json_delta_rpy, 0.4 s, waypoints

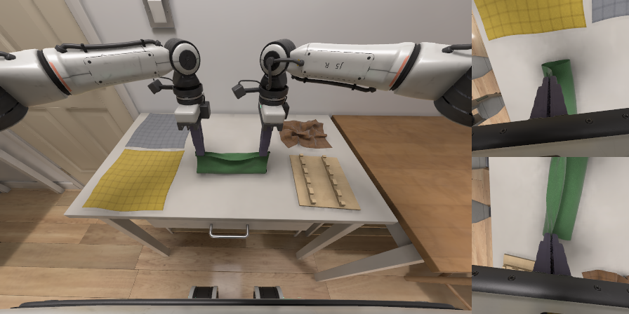R 501 -87 896, -9 0 -100, 100 -1 -9, 2. L 502 115 897, -9 0 -100, 100 -2 -9, 2. Base. Head 0 48. Camera 149 0 1260, 67 0 -74, 0 -100 0

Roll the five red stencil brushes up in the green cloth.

{"right": {"position": {"x": 22.4, "y": 0.3, "z": -9.5}, "rotation": {"roll": 0.0, "pitch": 2.1, "yaw": 0.0}}, "left": {"position": {"x": 22.9, "y": -0.1, "z": -9.0}, "rotation": {"roll": -0.1, "pitch": 2.3, "yaw": 0.0}, "grip": 0.00}}
